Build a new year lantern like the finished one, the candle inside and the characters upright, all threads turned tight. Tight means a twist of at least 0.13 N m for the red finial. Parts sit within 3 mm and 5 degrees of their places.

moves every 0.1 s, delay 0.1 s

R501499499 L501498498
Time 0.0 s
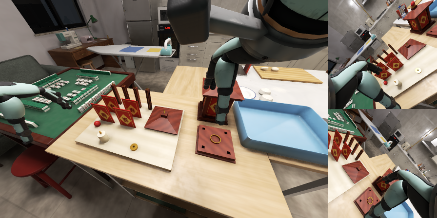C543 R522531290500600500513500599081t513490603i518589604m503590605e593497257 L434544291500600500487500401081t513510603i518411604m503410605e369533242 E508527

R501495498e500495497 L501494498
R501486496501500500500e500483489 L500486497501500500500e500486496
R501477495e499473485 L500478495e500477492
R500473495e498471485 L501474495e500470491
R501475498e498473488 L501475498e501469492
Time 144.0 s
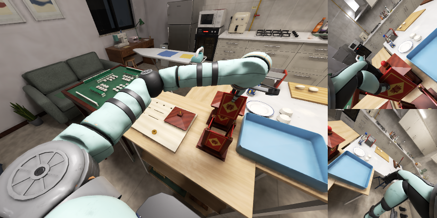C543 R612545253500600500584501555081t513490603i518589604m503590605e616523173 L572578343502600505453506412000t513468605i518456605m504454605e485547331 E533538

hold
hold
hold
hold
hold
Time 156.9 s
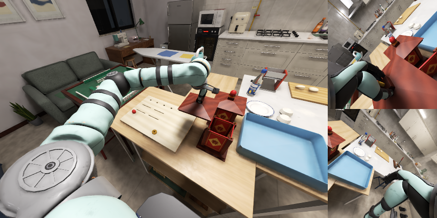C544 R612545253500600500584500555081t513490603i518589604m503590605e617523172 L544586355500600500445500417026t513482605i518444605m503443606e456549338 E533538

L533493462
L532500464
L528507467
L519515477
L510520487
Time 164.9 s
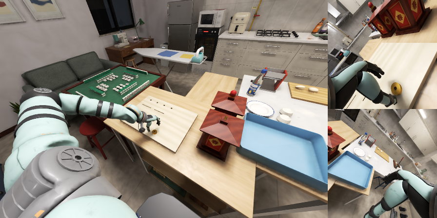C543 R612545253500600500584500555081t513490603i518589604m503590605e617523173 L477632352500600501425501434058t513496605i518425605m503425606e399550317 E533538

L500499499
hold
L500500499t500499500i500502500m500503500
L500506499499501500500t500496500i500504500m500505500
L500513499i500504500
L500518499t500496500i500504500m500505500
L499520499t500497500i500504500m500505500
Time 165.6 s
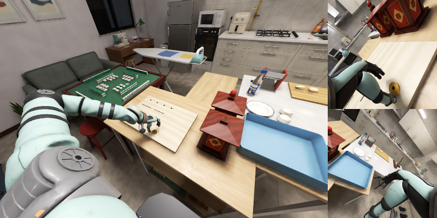C543 R612545253500600500584500555081t513490603i518589604m503590605e617523173 L478636352500600500424500435052t513494605i518428605m503429606e400553318 E533538

L500516499t500496500i500505500m500506500
L500510499i500505500m500506500
L500504499t500496500i500505500m500506500
Lt500496500i500505500m500506500
L499500498t500496500i500505500m500506500
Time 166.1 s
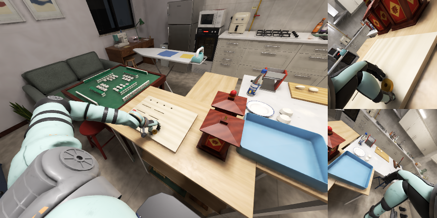C543 R612545253500600500584500555081t513490603i518589604m503590605e617523173 L478644352500600500424500435041t513489605i518435606m503437606e401559318 E533538

Lt500495500i500506500m500506500
Lt500495500i500506500m500506500
Lt500495500i500506500m500506500
Lt500494500i500506500m500506500
Lt500499500i500506500m500501500
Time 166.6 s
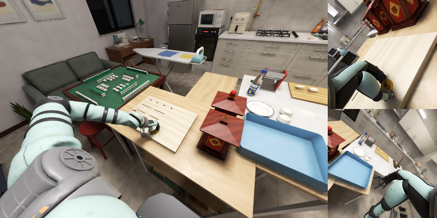C543 R612545253500600500584500555081t513490603i518589604m503590605e617523173 L478644352500600500424500435029t513484605i518443606m503444606e401559318 E533538

Lt500496499i500502499m500502499
Lt500492498i500504498m501503498
L499499499500499501500t501487497i500506498m501504498
L501492499t501486497i500507498
L505483498t500489498i499506499m500504499
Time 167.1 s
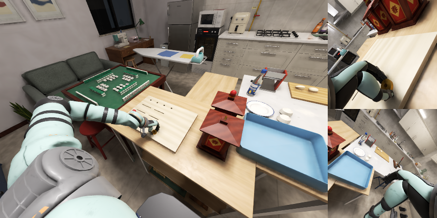C543 R612545253500600500584500555081t513490603i518589604m503590605e617523173 L478644352500600500424500435026t513484605i518445605m504445605e401559318 E533538

L513474496500499500500t500491499i499505499e503487504
L521469494500498500500e507489507
L530467492500497500500t500489498i500506498
L537466491500496500500t501488498i500507498
L540467491500496499500t501487497m500505498
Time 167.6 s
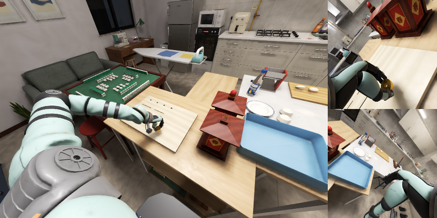C544 R612545253500600500584500555081t513490603i518589604m503590605e617523173 L487630350499600500427500432026t513483605i518445606m503445606e404554321 E533538

L541469490500497499500
L542471490500497500500
L543471490500497500500
L542472490500497500500
L542472490501496500500
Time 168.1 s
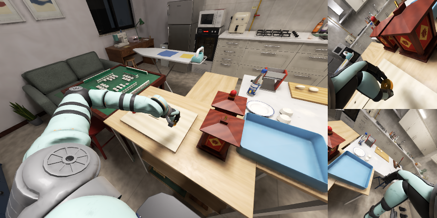C544 R612545253500600500584500555081t513490603i518589604m503590605e617523173 L510614345500600500431500427025t513483604i518445605m503445605e420558331 E533538

L543472490501496499500e546494515
L543472489500497499500e547490512
L542472489500497500500e549491508
L542473490500496500500
L542473490500496499500
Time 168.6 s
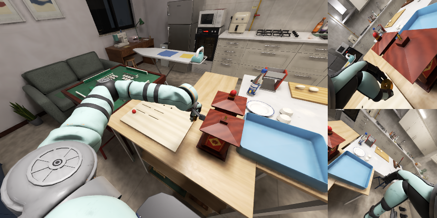C544 R612545253500600500584500555081t513490603i518589604m503590605e617523173 L534599339500600500436500423025t513483604i518445605m503445605e446555338 E533538

L542474490501497499500
L542476490501497499500
L540479490500497499500
L533487491500497500500
L524496494
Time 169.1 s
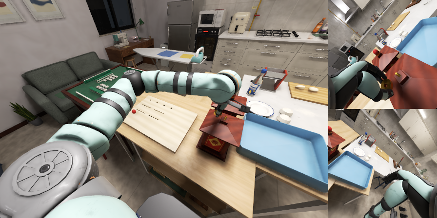C543 R612545253500600500584500555081t513490603i518589604m503590605e617523173 L558586334500600500442500419025t513483604i518445605m503445605e472548336 E533538

L512503497501499499500
L502506499t500490498i499506498
L498504500500500499500t500492499i499505499m500504499
hold
Lt500491499
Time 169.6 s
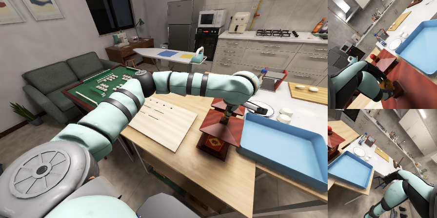C543 R612545253500600500584500555081t513490603i518589604m503590605e617523173 L565588332500600500444500417025t513483604i518445605m503445605e479548334 E533538

hold
hold
hold
hold
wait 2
L498498500
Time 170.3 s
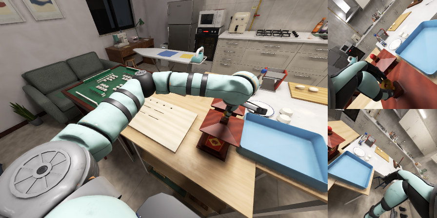C543 R612545253500600500584501555081t513490603i518589604m503590605e617523173 L565588332500600500444500417026t513483605i517445606m503445606e479548334 E533538

L497498500
hold
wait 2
L499500499
L499502499
L500504499
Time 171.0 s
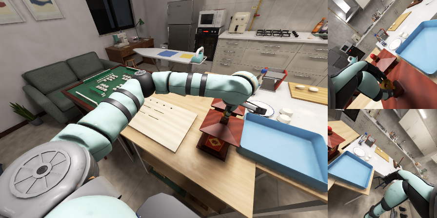C543 R612545253500600500584501555081t513490603i518589604m503590605e617523173 L565588332500600500444500417026t513483605i517445606m503445606e479548334 E533538

L499504499
L499504500
L499504500
L498503499
L498503499
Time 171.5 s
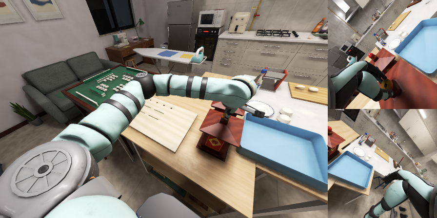C543 R612545253500600500584501555081t513490603i518589604m503590605e616523173 L565591332500600500444500417026t513483605i517445606m503445606e479550334 E533538

L498504500
L498504500
L498503500
L499503499
L499503499
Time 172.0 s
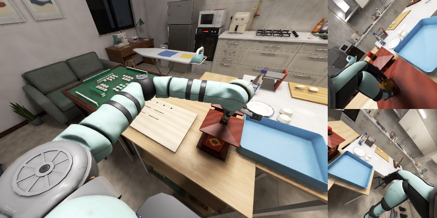C543 R612545253500600500584501555081t513490603i518589604m503590605e616523173 L565594332500600500444500417026t513483605i517445606m503445606e479552334 E533538

L498501500
L498499500
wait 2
Lt499494499i500503499m501502499
L499499500500499500500t500499500i500501500m500501500
Lt500501500i500499500m500499500
L498497499500500500500t500501500i500498500m500498500
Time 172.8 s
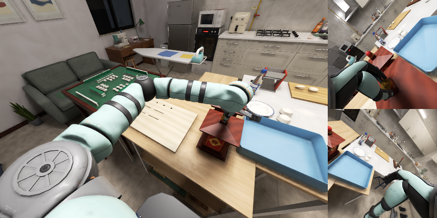C543 R612545253500600500584501555081t513490603i518589604m503590605e617523173 L565595332500600500444500417027t513484605i517445606m503445606e479553334 E533538

L496493500t500502500i500497500m500498500
L493489502t500502500i500497500m500497500
L483491508500497500500t500506500i500491500m500491500
L471496513500495500500t500510500i500487500m500487500
L461501518499494500500t500511499i500486499m500486499
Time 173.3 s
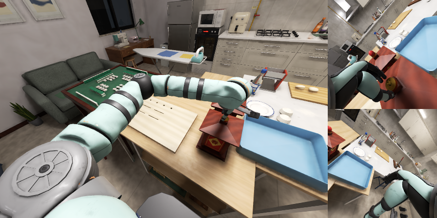C543 R612545253500600500584501555081t513490603i518589604m503590605e616523173 L562592334500600501446500416034t513487605i517440606m503440606e476551335 E533538

L456505522499493500500t500506499
L454507523500493500500t500502500
L454508522500492501500
L454509522500492501500t500499500
L455510522500492500500
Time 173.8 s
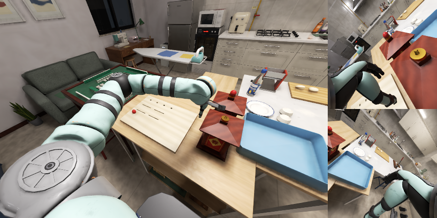C544 R612545253500600500583501555081t513490603i518589604m503590605e617523172 L539596346500600500457500410057t513496605i517426605m503427605e454551338 E533538

L455510522500492500500
L454510522500493501500
L454510522500493501500
L455511522500492500500
L456511522500492500500
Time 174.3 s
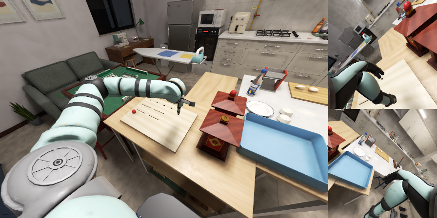C544 R612545253500600500583501555081t513490603i518589604m503590605e617523173 L514602359500600500471500404056t513495604i517426605m503427605e432551336 E533538

L456510522501492501500
L455510522501493501500
L455511522500493500500
L455511522500492500500
L455511521500492500500
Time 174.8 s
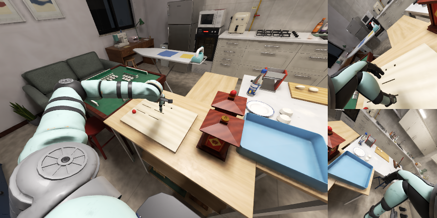C544 R612545253500600500583501555081t513490603i518589604m503590605e617523173 L489609372500600500485500401056t513495604i517426605m503427605e414549328 E533538

L456512521500492500500
L456512522500492500500
L456512522500493500500
L456512521501493501500
L456512521501492501500
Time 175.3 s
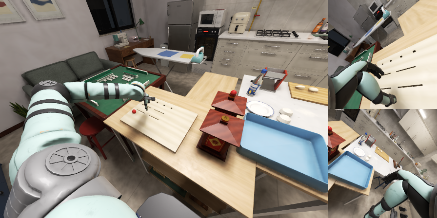C544 R612545253500600500584500555081t513490603i518589604m503590605e617523173 L465616384501600499499499400056t513495604i517426605m503427605e405547322 E533538

L456513521500492500500
L458515520500492500500
L461515519501493500500e500503500
L468515515501494500500e502506502
L476513511501495501500
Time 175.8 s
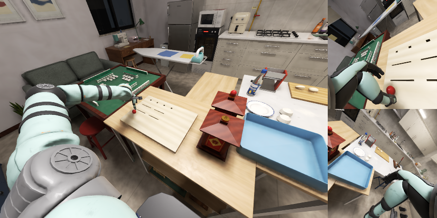C544 R612545253500600500584500555081t513490603i518589604m503590605e617523173 L441625396501600500514500401056t513495604i517426605m503427605e403548320 E533538

L487511505
L496507501
L500504499
hold
hold
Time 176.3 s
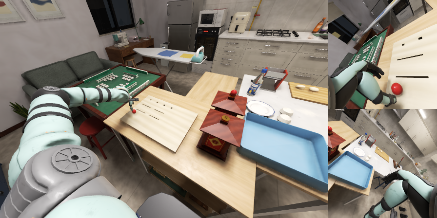C544 R612545253500600500583500555081t513490603i518589604m503590605e617523173 L434631400500600500518500402056t513495604i517426605m503427605e404551321 E533538

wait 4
L502497498
hold
hold
hold
L501506499500499499500t500494500i500507500m501505500
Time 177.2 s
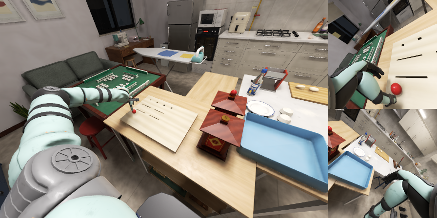C544 R612545253500600500584500555081t513490603i518589604m503590605e617523173 L435631399500600500518500402056t513495604i517426605m503427605e404551321 E533538

L501514499
L501517499
L501517499t500495500i500505500m500505500
L500514499500500500500t500496500i500505500m500505500
L500510498t500496500
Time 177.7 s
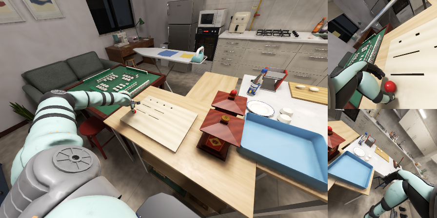C544 R612545253500600500584500555081t513490603i518589604m503590605e617523173 L435638400500600500519500402044t513489604i517433605m504432605e405556322 E533538

Lt500496500i500504500m500505500
L500499499500500500500t500496500i500504500m500504500
Lt500496500i500504500m500504500
Lt500496500i500504500m500504500
Lt500496500i500504500m500504500
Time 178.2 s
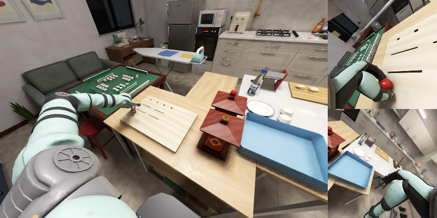C544 R612545253500600500584500555081t513490603i518589604m503590605e617523173 L435641399500600500519500402031t513483604i517440605m504439605e406558322 E533538

Lt500496500m500504500
Lt500496500i500501500m500504500
Lt500501500i500498500m500504500
Lt500496499i500502500m500501500
Lt500491498i500505499m500502499
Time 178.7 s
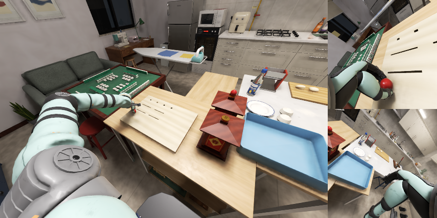C544 R612545253500600500584500555081t513490603i518589604m503590605e617523173 L435641399500600500519500402027t513482605i517442605m504443605e406558322 E533538

Lt501486497i500508499
Lt500490498i500505499
Lt501490498i500506499m500504499
hold
hold
L503492497i500507498
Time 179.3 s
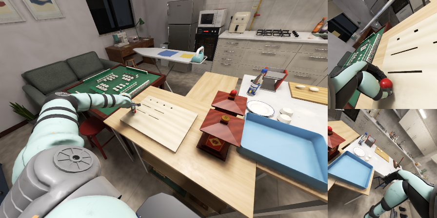C544 R612545253500600500584500555081t513490603i518589604m503590605e617523173 L435641399500600500519500402024t513479604i518443605m504443605e406558322 E533538

L509484494500501500500t501489497
L518479490
L527477485500502500500m500504498
L535477480500503500500t501488497i499507498m500505498
L540476478500502500500t501487497i499508498
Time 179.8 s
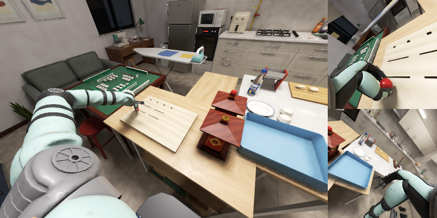C544 R612545253500600500584500555081t513490603i518589604m503590605e617523173 L445632394500600500517500401023t513479604i518444605m504443605e405554322 E533538

L542476478500502500500
L543477478499503500500e511495508
L543478477499503500500
L542478477500502500500
L542479477500503500500
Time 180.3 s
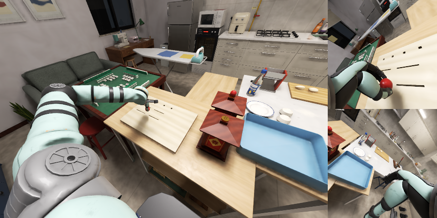C543 R612545253500600500584501555081t513490603i518589604m503590605e617523173 L469621382500600500512500401023t513479604i518444605m503443605e408551325 E533538

L542479477
L543480477499502500500
L543480478499503500500
L543479478500503500500
L543479477500503499500
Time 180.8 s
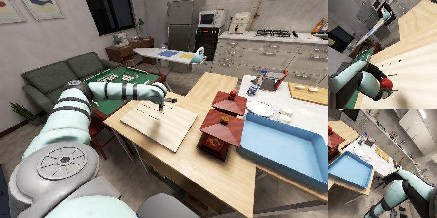C543 R612545253500600500584500555081t513490603i518589604m503590605e617523173 L492610370500600500507500400023t513479604i518444605m503443605e420553331 E533538

L543480476500503500500
L542480477500502500500e539494512
L542480477500502500500
L542479477500503500500
L543479477500503499500
